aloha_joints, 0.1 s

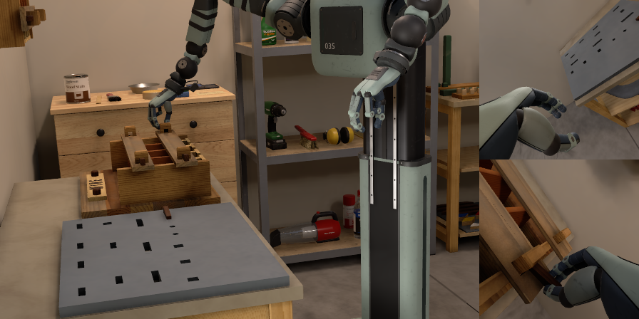R joints 149 57 -63 101 -38 8 -48, 290 -607 141, 3 0 -100, 93 -38 3, 8, tips 13 28 104, 20 48 105, 6 48 106, -9 36 47. L joints 152 22 -25 119 -19 1 -40, 472 346 270, 0 0 -100, -98 19 0, 35, tips 13 -16 104, 20 -63 105, 5 -63 105, -8 -34 55. Torso joints 831. Base. Camera 1602 1198 540, -66 -72 -23, -73 68 -5
[2.655, 0.384, -0.436, 2.074, -0.333, 0.024, -0.702, 0.43, 0.013, -0.016, 0.104, 0.020, -0.063, 0.105, 0.005, -0.063, 0.105, -0.008, -0.034, 0.055, 2.597, 0.991, -1.104, 1.759, -0.662, 0.141, -0.842, 0.10, 0.013, 0.028, 0.104, 0.020, 0.048, 0.105, 0.006, 0.048, 0.106, -0.009, 0.036, 0.047, 0.831, 0.000, 0.000, 0.000]

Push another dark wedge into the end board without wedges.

[2.656, 0.384, -0.436, 2.076, -0.333, 0.025, -0.702, 0.43, 0.013, -0.016, 0.104, 0.020, -0.062, 0.105, 0.005, -0.063, 0.105, -0.008, -0.034, 0.055, 2.598, 0.966, -1.096, 1.817, -0.614, 0.221, -0.778, 0.00, 0.014, 0.036, 0.102, 0.020, 0.044, 0.104, 0.005, 0.044, 0.104, -0.009, 0.036, 0.048, 0.831, 0.000, 0.000, 0.000]
